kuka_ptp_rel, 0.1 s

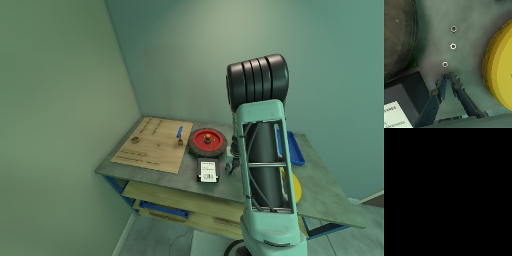R joints -25 36 -26 123 33 28 -30, 430 12 920, 1 0 -100, 4 -100 0, 14. Torso joints 448. Base. Camera 2 151 1593, 74 14 -65, 19 -98 0

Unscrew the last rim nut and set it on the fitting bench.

GRIP(26.8)
